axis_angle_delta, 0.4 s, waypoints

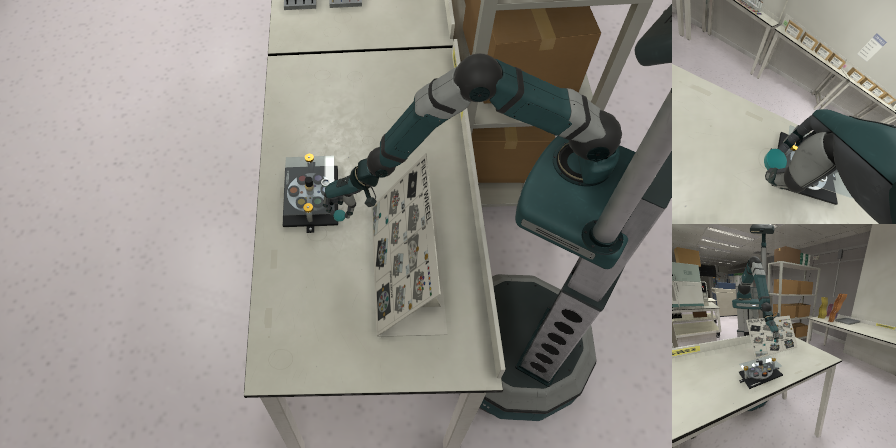R 566 327 1064, -8 14 -99, 95 32 -3, 16, tips 15 25 124, 15 68 125, 6 45 64. Base. Camera -25 1074 2565, 33 -40 -85, -83 -56 -6

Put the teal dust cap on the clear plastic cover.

position: 8.1 -6.7 -2.9; rotation: 0.03 -0.12 -0.99 8.7; gripper: 0.1; thumb: 0.1 0.8 -0.2; index: 0.1 -0.7 -0.2; middle: 0.0 0.1 -0.1
base: 0.0 0.0 0.0
